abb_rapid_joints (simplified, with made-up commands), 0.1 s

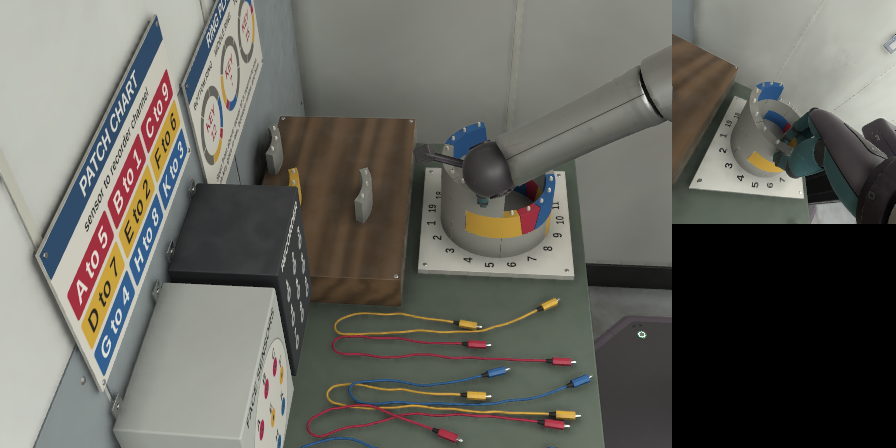R joints -60 52 -46 97 -5 67 128, 469 69 83, 5 -16 -99, -25 -96 14, 3, tips 16 35 124, 15 62 126, 7 45 63, -10 43 56, -22 41 51. Torso joints 704. Base. Camera 522 1101 1064, 13 -69 -71, -99 -12 -7
MoveAbsJ [-59.8,51.9,-45.9,96.9,-4.8,66.7,128.3], v10, fine, tool0;
g_MoveTo 3.3;
Set_thumb [15.9,34.8,123.9];
Set_index [15.3,61.6,125.9];
Set_middle [6.9,44.6,62.7];
Set_ring [-10.0,43.4,55.8];
Set_little [-21.8,41.5,51.3];
Set_torso [704.3];
Set_base [0.0,0.0,0.0];

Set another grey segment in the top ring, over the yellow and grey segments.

MoveAbsJ [-59.8,51.7,-45.9,97.0,-4.9,66.9,128.2], v20, fine, tool0;
g_MoveTo 7.2;
Set_thumb [15.9,30.8,123.9];
Set_index [15.3,64.0,125.4];
Set_middle [6.8,44.6,62.6];
Set_ring [-10.1,43.7,55.5];
Set_little [-21.1,40.6,52.2];
Set_base [0.1,0.1,0.0];
